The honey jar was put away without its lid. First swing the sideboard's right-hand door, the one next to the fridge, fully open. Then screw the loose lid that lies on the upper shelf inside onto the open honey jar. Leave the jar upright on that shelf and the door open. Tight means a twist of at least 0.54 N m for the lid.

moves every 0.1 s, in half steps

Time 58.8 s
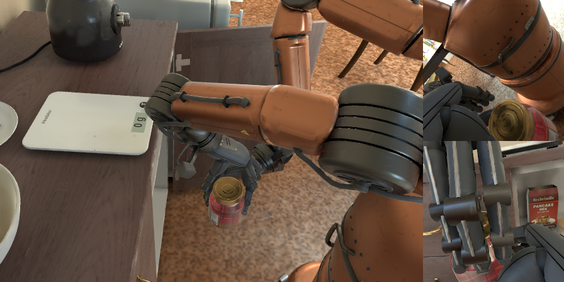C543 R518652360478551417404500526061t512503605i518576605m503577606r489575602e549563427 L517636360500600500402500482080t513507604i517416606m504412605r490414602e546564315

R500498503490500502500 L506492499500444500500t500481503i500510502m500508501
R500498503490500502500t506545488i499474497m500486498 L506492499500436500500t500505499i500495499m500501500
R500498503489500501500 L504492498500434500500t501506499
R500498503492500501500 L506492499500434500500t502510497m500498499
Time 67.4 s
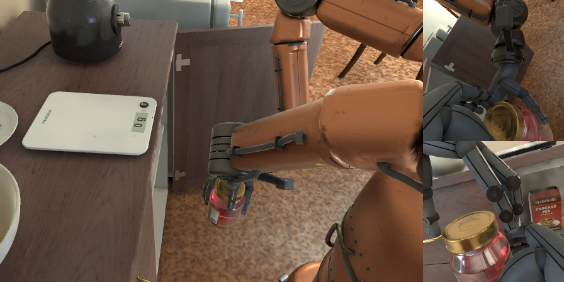C543 R518652361476544414403497526061t509503604i518576605m503577605r489576602e550567429 L518637361500600500494500400076t513505605i518416606m503416606r490416602e551541293

hold
hold
hold
hold
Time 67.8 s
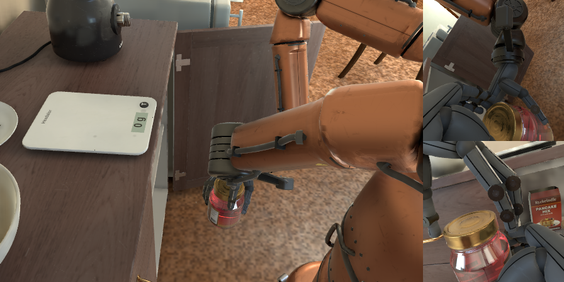C543 R518652361476544414403497526061t512503604i517576605m503576605r489575602e550567429 L518637361500600500494500400076t513505604i518416605m503416606r490416602e551541293

hold
hold
R500498500500502500500
L500498500
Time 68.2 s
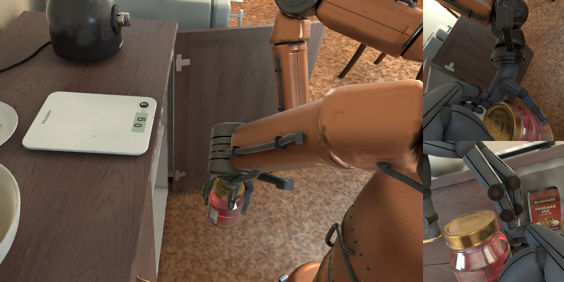C543 R517652361475544414404497527061t512503604i517576605m503576605r489575602e550568429 L518637361500600500494500400076t513505604i518416605m503416606r490416602e551541293

hold
R502496501
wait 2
R499518502 L502482501
R497540507499504502500t507546488r500494500 L500462500
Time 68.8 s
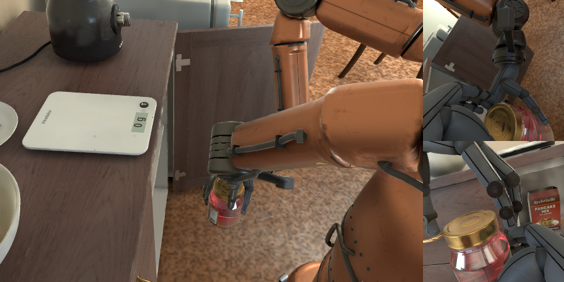C543 R517653361475544414404497527061t512503604i517576605m503576605r489575602e549569429 L518635361500600500494500400076t513505604i518416605m503416606r490416602e552540293

R488556521499516502500 L501448498502498501500
R480564535500528500500 L502444494504496501500
R473566543500536500500 L505452478510488503500
R471564546500538500500 L506466464515480507500
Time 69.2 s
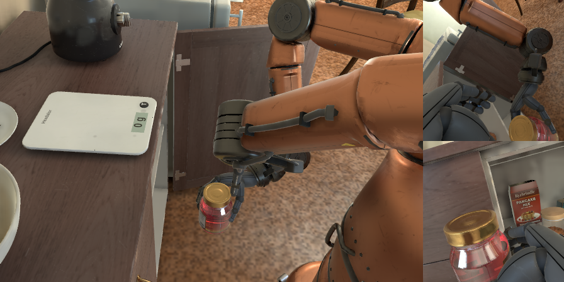C543 R513667368459543420410497544061t514503604i517576605m503576605r488574602e550584430 L518624359498600504499504400076t513505604i518416605m503416606r490416602e556533288

R471562546501538498500 L508472455518474509500
R468562546501538498500t503546488i500474497m501487498r501494500 L509474454521474509500
R458564546500538500500 L509476454521474509500
R449564547500538500500 L508478455520474511500
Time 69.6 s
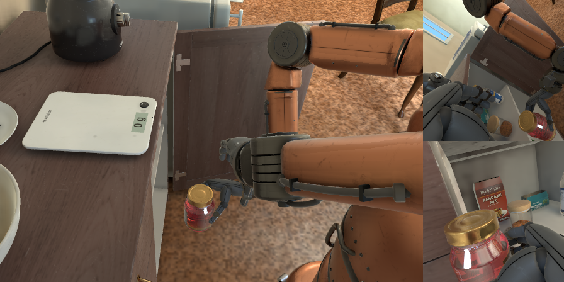C543 R504682379439544434426497567061t514503604i517576605m503576605r489574602e553599430 L519619350489598517517519403076t513505604i518416605m503416606r490416602e562532268

R445566546500540500500 L506480461517478508500
R442564543500538500500 L505482471513484506500
R427556536500528500500 L503490484507492503500
R412542526500518500500t502546488
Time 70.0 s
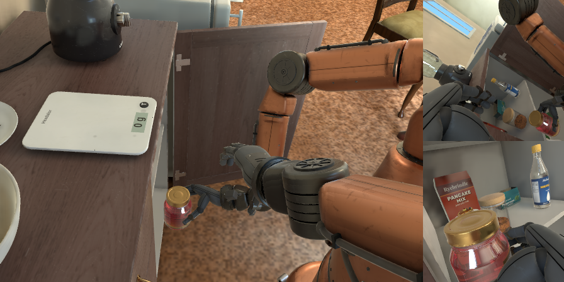C543 R490696388424544452446497584061t514503604i517576605m503576605r489574602e554613423 L520615343482595524528529408076t513505604i518416605m503416606r490416602e566537254

R401530515500510500500
R396522508
R398516505
R407514504
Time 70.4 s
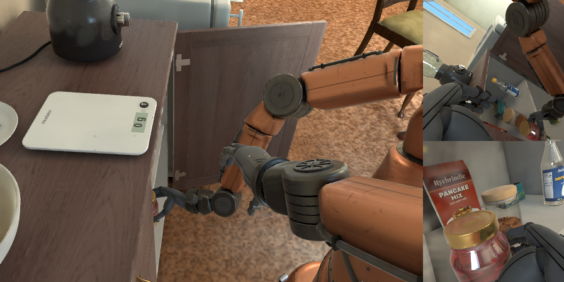C543 R468702391422543455449498586061t512503604i517576605m503576605r489575602e551620410 L520615343482595525528529408076t513505604i518416605m503416606r490416602e566537254

R428510503
R450506501
R464502499
R474500500
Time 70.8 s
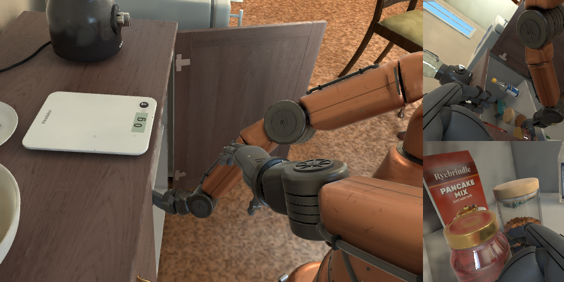C543 R456704392422544455449498586061t512503604i517576605m503576605r489575602e552628398 L520615343482595525528529408076t513505604i518416605m503416606r490416602e566537254

R486498501
hold
hold
hold
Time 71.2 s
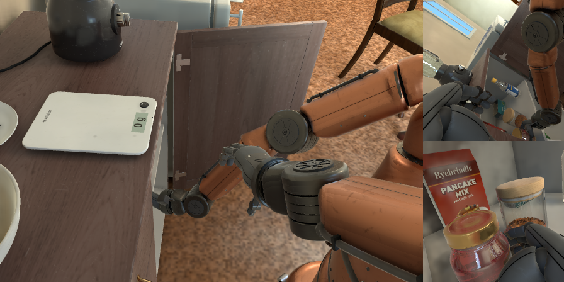C543 R454705392422544455449498586061t512503604i517576605m503576605r489575602e553630395 L520615343482595525528529408076t513505604i518416605m503416606r490416602e566537254

hold
R500502500
R500508500
R504510498e508516471
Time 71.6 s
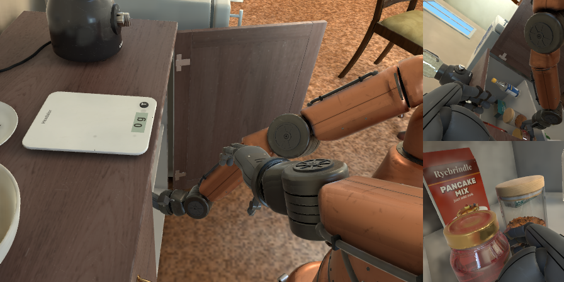C543 R454706392422544455449497586061t512503604i517576605m503576605r489575602e554632392 L520615343482595525528529408076t513505604i518416605m503416606r490416602e566537254

R503502500e499504479
Re496498489
Re497498497
hold
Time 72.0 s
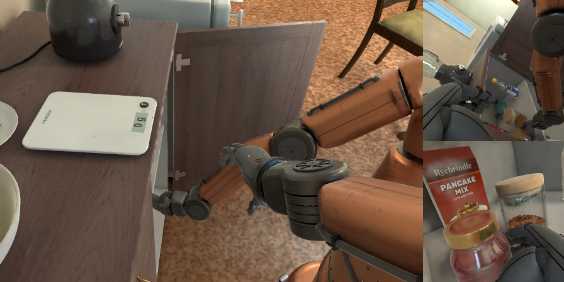C543 R454706391422544455449497586061t512503604i517576605m503576605r489575602e554632389 L520615343482595525528529408076t513505604i518416605m503416606r490416602e566537254

hold
R502498501
R502500501501500498500
R502500501
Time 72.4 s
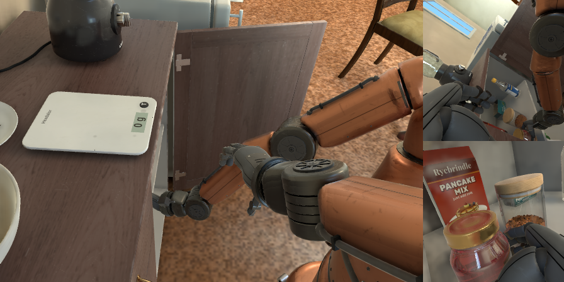C543 R454706392422544455449497586061t512503604i517576605m503576605r489575602e554632389 L520615343482595525528529408076t513505604i518416605m503416606r490416602e566537254

R502500501
hold
hold
R503498500
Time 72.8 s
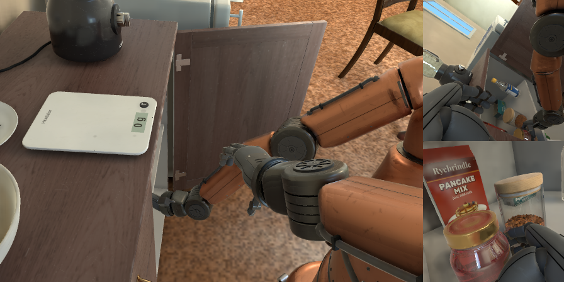C543 R455707392422544455449497586061t512503604i517576605m503576605r489575602e554632389 L520615343482595525528529408076t513505604i518416605m503416606r490416602e566537254

hold
hold
R500500500t503535495i500480499m501490499r501496500
Rt501512500i500493500m500496500r500498500
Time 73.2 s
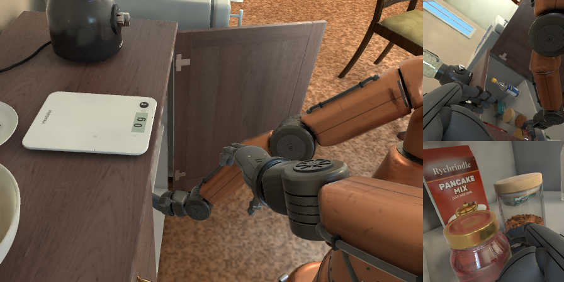C543 R455707392422544455449497586061t512503604i517576605m503576606r489575602e554632389 L520615343482595525528529408076t513505604i518416605m503416606r490416602e566537254

R500500500t500499500i500501500m500501500r500501500
Rt500497500i500503500m500503500r500503500
Rt500496499i500505500m500505500r500506500
Rt501485497i500511499m500514499r500515500
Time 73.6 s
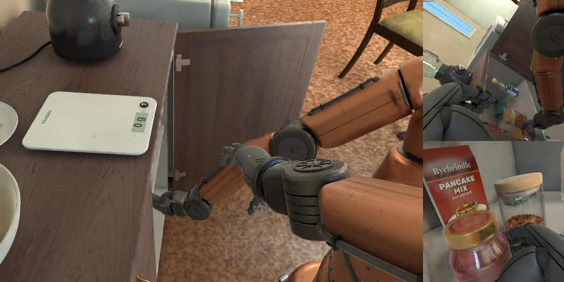C543 R455707392422544455449497586068t512499604i517579605m503579606r489578603e554632389 L520615343482595525528529408076t513505604i518416605m503416606r490416602e566537254

Rt501487498i500509500m500511500r500512500
Rt500492499
Ri500502500r501502499
Rt500502501
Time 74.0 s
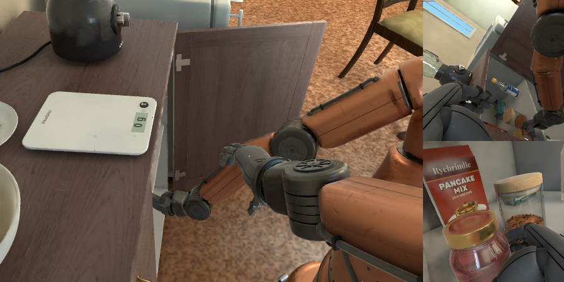C543 R455707392422544455449497586081t512487602i517587605m503590606r489589602e554632389 L520615343482595525528529408076t513505604i518416605m503416606r490416602e566537254

Rt500502501
hold
hold
hold
R512498507
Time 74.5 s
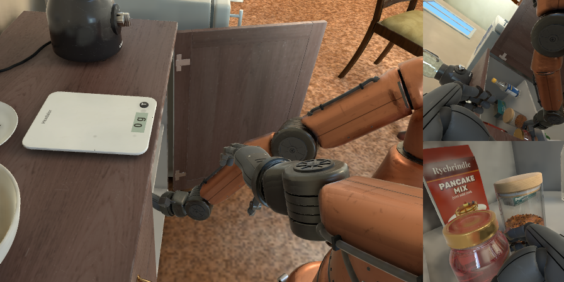C543 R455707392422544455449497586081t513489603i517589604m503590606r489590602e554632389 L520615343482595525528529408076t513505604i518416605m503416606r490416602e566537254

R526496516
R536494522
R545492521
R564486516
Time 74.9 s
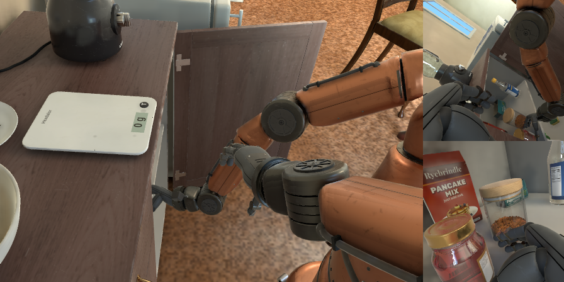C543 R464705396422544456449497586081t513489603i517589604m503590606r489590602e549623399 L520615343482595525528529408076t513505604i518416605m503416606r490416602e566537254

R582482507
R592480500500500500500
R595478494e491460534
R590478493
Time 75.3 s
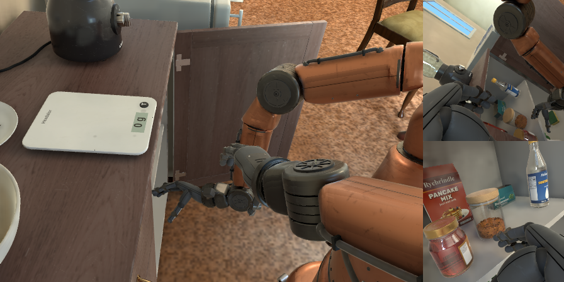C543 R483701396422544456450497586081t513489603i517589604m503590606r490590602e546612409 L520615343482595525528529408076t513505604i518416605m503416606r490416602e566537254

R582482494
R563486495
R542490496
R523496498
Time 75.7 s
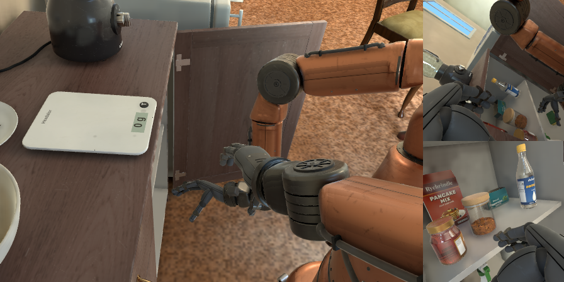C543 R496698395422544456449497586081t513489603i517589604m503590606r489590602e546608413 L520615343482595525528529408076t513505604i518416605m503416606r490416602e566537254

hold
hold
hold
hold
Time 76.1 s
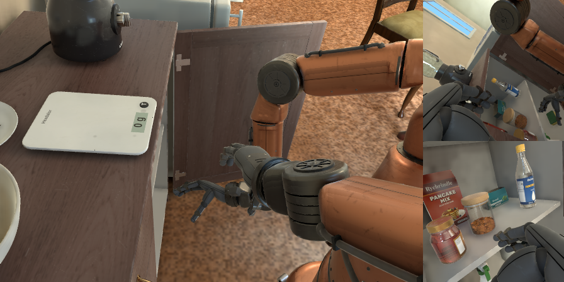C543 R496698395422544456449497586081t513489603i517589604m503590606r490590602e546609414 L520615343482595525528529408076t513505604i518416605m503416606r490416602e566537254

hold
hold
hold
hold
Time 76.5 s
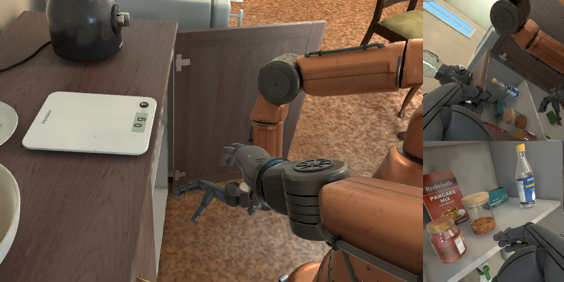C543 R496698395422544456449497586081t513489603i517589604m503590606r489590602e546609414 L520615343482595525528529408076t513505604i518416605m503416606r490416602e566537254

done
